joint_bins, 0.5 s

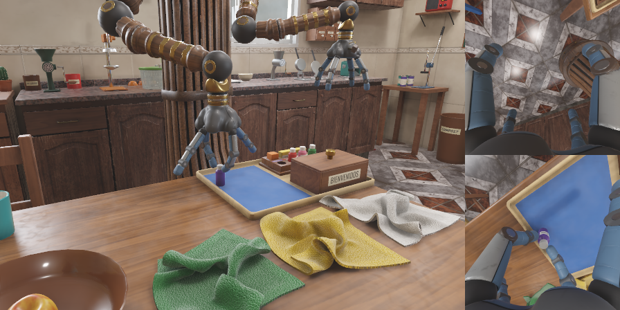R joints 90 44 -111 89 42 -74 18, 505 -471 71, 0 0 -100, 100 -6 0, 29, tips 0 -24 178, 146 0 158, 0 25 179, -146 0 158. L joints -73 40 99 114 -41 -103 50, 539 221 259, 0 0 -100, 0 -100 0, 195, tips 0 110 179, 110 0 179, 0 -110 179, -110 0 179. Torso joints 607. Base. Camera 1151 -1104 389, -65 70 -30, 73 68 0

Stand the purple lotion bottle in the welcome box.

126 127 130 125 128 129 127 33 128 130 127 127 128 129 128 124 126 131 128 129 128 128 128 128 128 128 128 255 128 128 128 128 128 128 128 128 128 128 128 128 128 128 128 128
